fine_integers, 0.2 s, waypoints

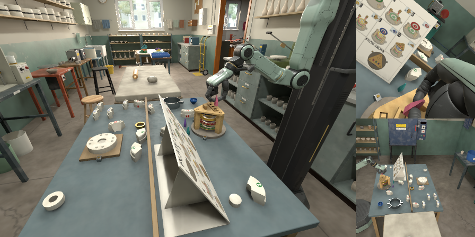R 510 -7 182, 1 0 -100, 100 -2 1, 1, tips 23 41 129, 25 68 131, 8 55 76, -13 51 68. Base. Camera 860 692 501, -19 -86 -48, -98 22 -1
51047,-724,18236,22416,21995,97,112,2266,4118,12938,2529,6827,13090,806,5454,7568,-1345,5137,6759,0,0,0

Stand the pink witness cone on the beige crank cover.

51149,-885,17474,22689,21406,184,129,2381,4844,12635,2628,6108,12695,809,5374,7632,-1342,5098,6781,-82,0,-1
